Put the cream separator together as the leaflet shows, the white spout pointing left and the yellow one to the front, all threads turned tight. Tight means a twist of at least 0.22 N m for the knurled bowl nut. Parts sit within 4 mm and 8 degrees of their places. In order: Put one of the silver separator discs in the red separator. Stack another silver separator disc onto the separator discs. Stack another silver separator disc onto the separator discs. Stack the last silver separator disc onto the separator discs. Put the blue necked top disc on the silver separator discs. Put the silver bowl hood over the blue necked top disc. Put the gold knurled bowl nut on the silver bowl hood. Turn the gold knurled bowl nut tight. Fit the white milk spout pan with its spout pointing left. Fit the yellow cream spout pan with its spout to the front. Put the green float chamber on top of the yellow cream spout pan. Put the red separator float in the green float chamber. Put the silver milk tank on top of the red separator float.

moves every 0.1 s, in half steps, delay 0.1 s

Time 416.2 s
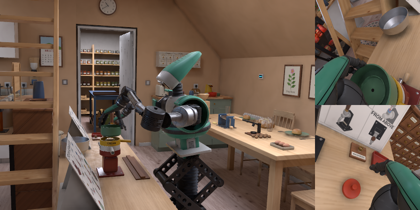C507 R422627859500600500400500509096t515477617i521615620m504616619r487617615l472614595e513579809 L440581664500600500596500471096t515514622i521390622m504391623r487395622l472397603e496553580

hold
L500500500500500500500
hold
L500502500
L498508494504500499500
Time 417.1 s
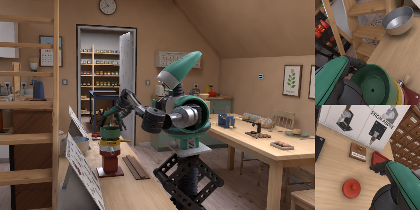C507 R422627859500600500400500509096t515477617i521615620m504616619r487617615l472614595e513579809 L439584663500600504597501474096t515514622i522390622m504391623r487395622l472397603e498556578

L498516501
L500512500
L502508499
L502504499
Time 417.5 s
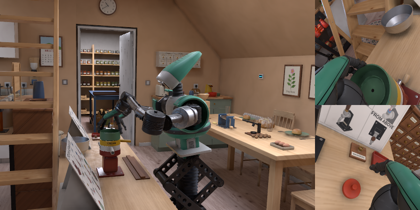C507 R422627859500600500400500509096t515477617i521615620m504616619r487617615l472614595e513579809 L439587663500600504597501474096t515514622i521390622m504391624r487395622l472397603e498558578

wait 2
Lt499495501i499506502m500502500r501502501
L500498500t501500500i500499500m500501500r500501500
L500498500500500500500t500501500m500499500r500499500l500499499
L500492500t500501500i500498499m500498499r500498500l500498499
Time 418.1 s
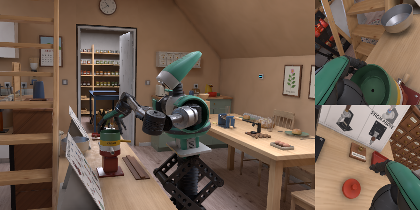C507 R422627859500600500400500509096t515477617i521615620m504616619r487617615l472614595e513579809 L439588663500600504597501474096t516515622i521390622m504391624r487395622l472397603e498558578

L500472500t499500500i500497498m500497498r500497499l500497498
L500454500t500501500i500496498m500496498r500497499l500497498
L500448500t500507496i500489493m500491494r500492495l500491493
L500452500t500509495i500490494m500491494r500491494l500490493
